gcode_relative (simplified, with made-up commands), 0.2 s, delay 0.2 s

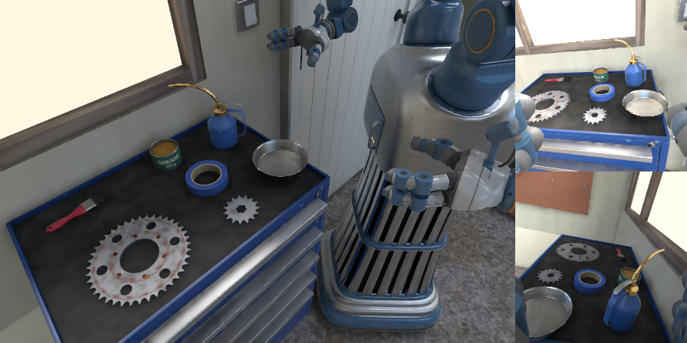R 413 -51 246, 69 72 -7, 72 -68 12, 115, tips 0 -72 116, 15 70 117, -15 70 117. L 248 429 271, 83 -54 -13, -55 -83 -8, 98, tips 0 61 116, 15 -59 118, -15 -59 118. Camera 453 798 618, 7 -72 -70, -100 -4 -5

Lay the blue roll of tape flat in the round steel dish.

T2 G91 G1 X37.2 Y-22.0 Z-13.5 A6.4 B3.4 C-0.3 S65.0
T2 M100 (thumb) 0.0 -7.1 -3.0
T2 M100 (index) 0.0 6.8 -4.1
T2 M100 (middle) 0.0 6.8 -4.1
